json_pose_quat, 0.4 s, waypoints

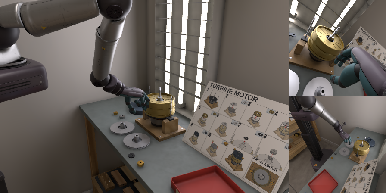R 506 -152 150, 23 -14 -96, 81 -52 27, 33, tips 15 23 124, 24 70 125, 6 70 125, -10 41 65, -22 39 58. Base. Camera -192 -754 572, 72 59 -37, 63 -78 -1
{"arm": {"position": [0.506, -0.152, 0.150], "rotation": [0.116, 0.870, 0.474, 0.067], "gripper": 0.033, "thumb": [0.015, 0.023, 0.124], "index": [0.024, 0.070, 0.125], "middle": [0.006, 0.070, 0.125], "ring": [-0.010, 0.041, 0.065], "little": [-0.022, 0.039, 0.058]}, "base": [0.000, 0.000, 0.000]}

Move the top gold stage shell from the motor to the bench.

{"arm": {"position": [0.577, -0.127, 0.204], "rotation": [0.235, 0.846, 0.460, 0.130], "index": [0.024, 0.071, 0.125], "ring": [-0.010, 0.041, 0.066], "little": [-0.021, 0.040, 0.059]}}
